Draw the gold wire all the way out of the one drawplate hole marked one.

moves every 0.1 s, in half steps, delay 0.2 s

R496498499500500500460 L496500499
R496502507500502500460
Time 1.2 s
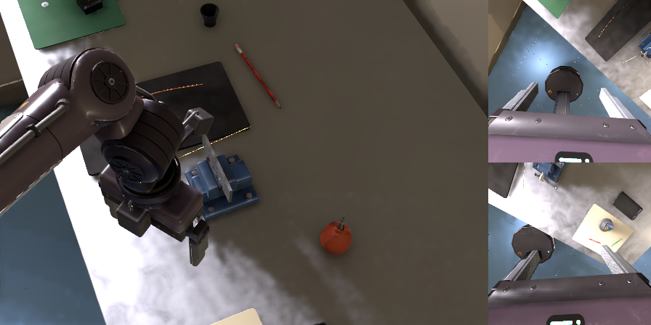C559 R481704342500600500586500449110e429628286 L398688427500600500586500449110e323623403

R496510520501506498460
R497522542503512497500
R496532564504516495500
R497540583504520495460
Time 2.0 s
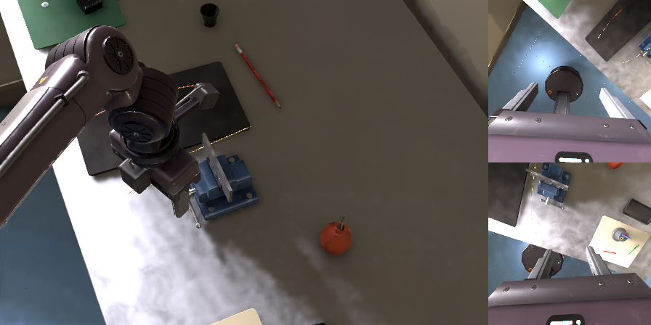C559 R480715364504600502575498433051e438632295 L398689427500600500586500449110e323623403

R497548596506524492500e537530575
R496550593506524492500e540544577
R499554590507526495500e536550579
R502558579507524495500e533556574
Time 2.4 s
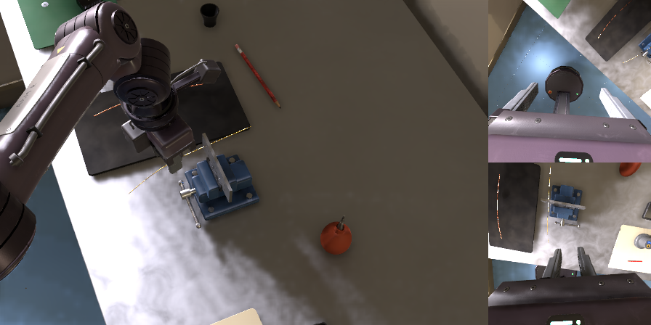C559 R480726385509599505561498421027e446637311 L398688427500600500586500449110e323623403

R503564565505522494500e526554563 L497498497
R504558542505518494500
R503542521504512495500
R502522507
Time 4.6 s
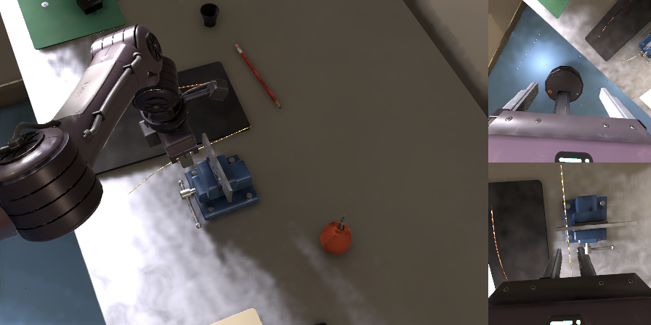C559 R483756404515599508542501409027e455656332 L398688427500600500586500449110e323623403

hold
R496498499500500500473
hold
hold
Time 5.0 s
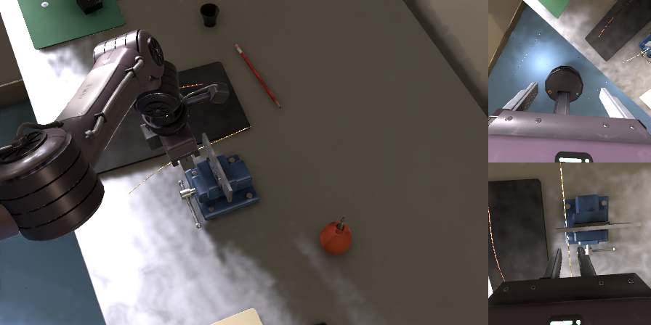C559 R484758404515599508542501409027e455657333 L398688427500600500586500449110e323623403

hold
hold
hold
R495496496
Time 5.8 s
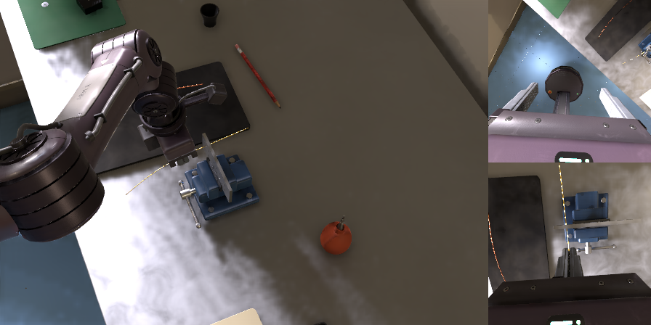C559 R482758403514599507542500409001e455656332 L398688427500600500586500449110e323623403

R438494472495500509500
R438494472495500509500
R439492473495500512500
R441494475495500512500
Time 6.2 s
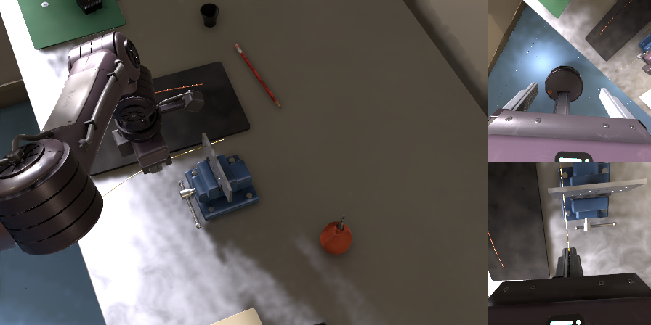C559 R470757398508600504542500409001e456655328 L398688427500600500586500449110e323623403

R451496481496500507500
R463496485496500505500
R479496491497500503500
hold
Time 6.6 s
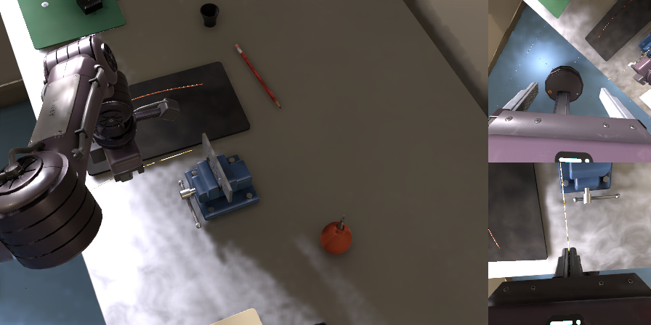C559 R459756393501600501541500409001e456655325 L398688427500600500586500449110e323623403

hold
hold
R500500497499496502500
R502502494499490502500
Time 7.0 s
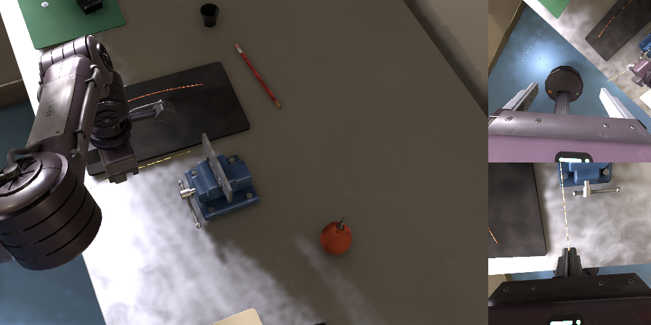C559 R457756392500600500541500409001e456655324 L398688427500600500586500449110e323623403

R506506489499482502500
R510508488497474503500
R511510486497470503500
R513510485496468502500
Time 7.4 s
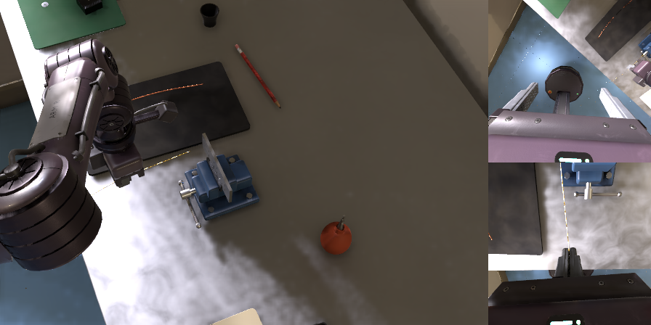C559 R458757391499600499548499412001e456655324 L398688427500600500586500449110e323623403

R513510485495468503500e501506511
R513510485495468503500
R513514485496468505500
R511514486497468503500
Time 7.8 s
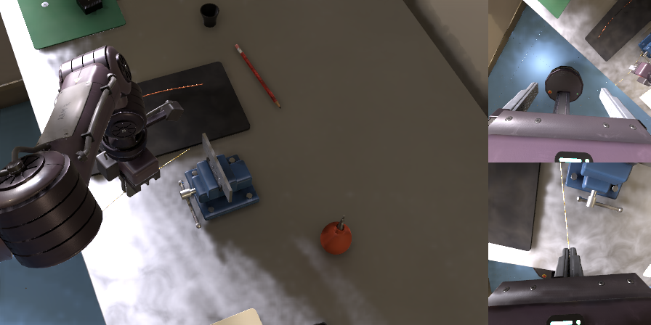C559 R462760388497600495568498426001e456655325 L398688427500600500586500449110e323623403

R509516486496468502500
R507518488495468503500
R506518492496468505500
R504520493497468503500
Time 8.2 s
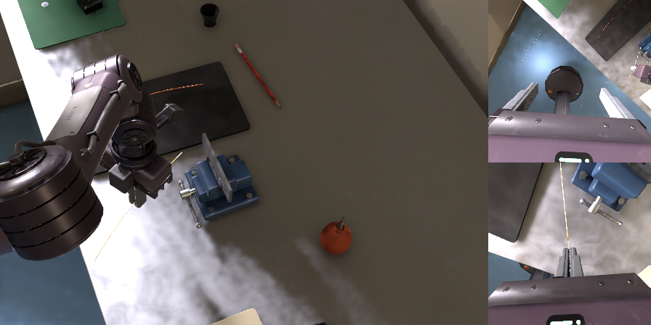C559 R465764385496599491586499448001e456655327 L398688427500600500586500449110e323623403

R501522496496474502500
R500526497497482500500
R497526497
R497522497500498500500
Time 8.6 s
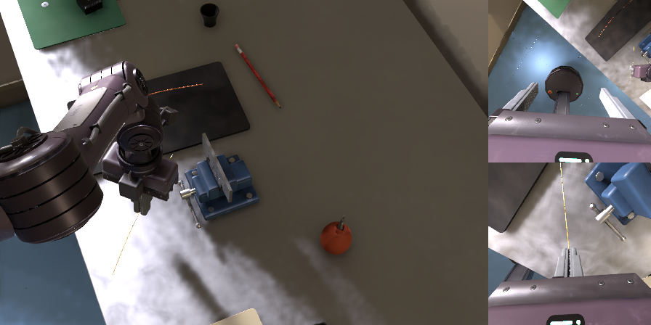C559 R467769384496599487595500468001e455656332 L398688427500600500586500449110e323623403

R498512499
hold
hold
hold
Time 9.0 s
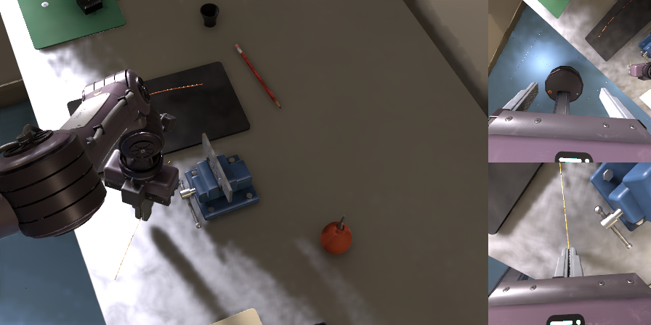C559 R467773384496599486595500470001e456658334 L398688427500600500586500449110e323623403

R496498499500500500540
R496498499500500500540
R497498500500500500540
R498498499500500500536
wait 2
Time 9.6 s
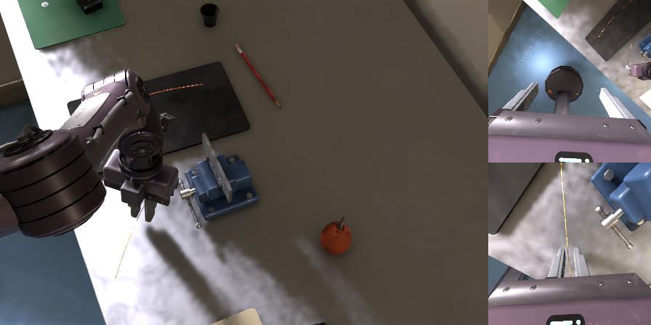C559 R466773384496599486595500470022e456658334 L398688427500600500586500449110e323623403

hold
hold
R497492500
R497480500
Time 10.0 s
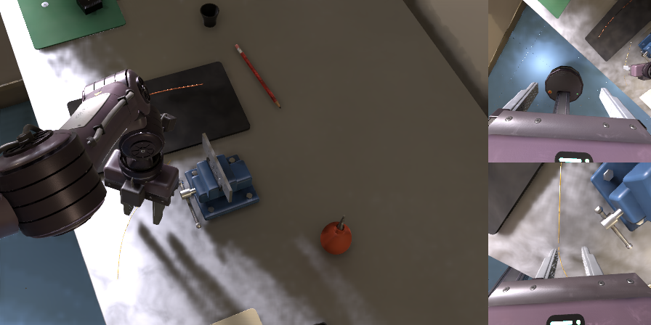C559 R467773384495599486595500470044e456658334 L398688427500600500586500449110e323623403

R496464499
R497446497
R498430499
R498418499
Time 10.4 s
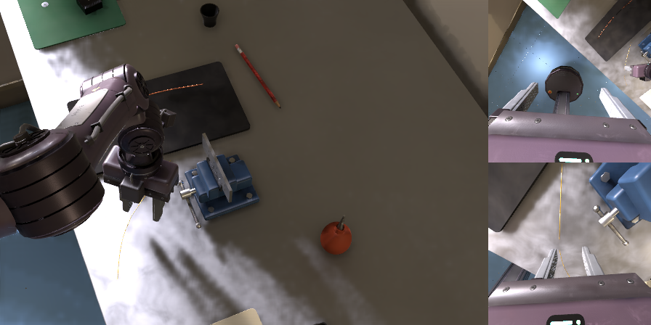C559 R467771384496599486595500470044e455656333 L398688427500600500586500449110e323623403

R497418497500500500500
R497426497
R496440499
R497458500
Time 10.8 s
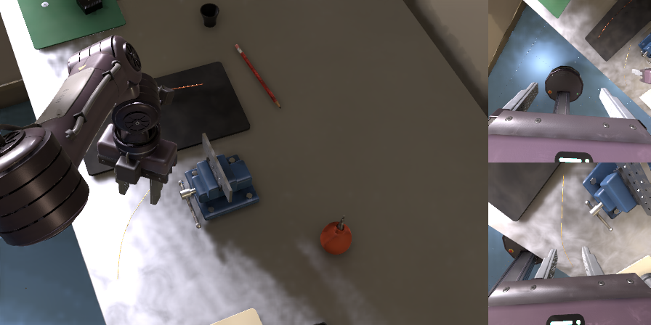C559 R467753384496599487595500470044e453649327 L398688427500600500586500449110e323623403

R498476499
R498490499
hold
hold
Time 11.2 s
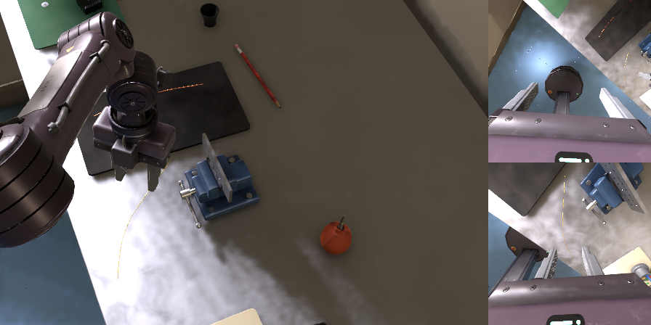C559 R467743384496599487595500470044e451644325 L398688427500600500586500449110e323623403

hold
hold
hold
hold
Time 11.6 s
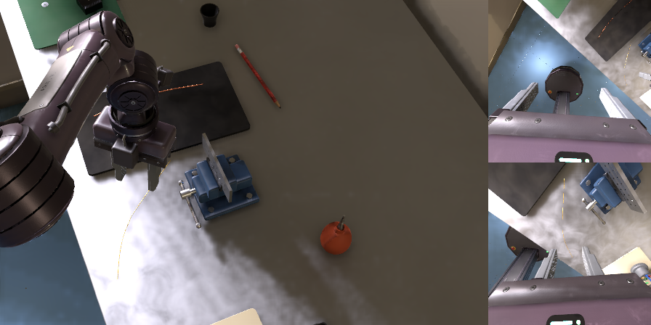C559 R467743384496599487595500470044e451644325 L398688427500600500586500449110e323623403

hold
hold
hold
hold
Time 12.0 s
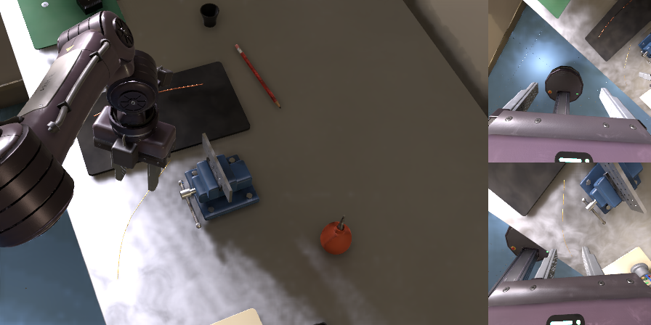C559 R467743384496599487595500470044e451644325 L398688427500600500586500449110e323623403

done
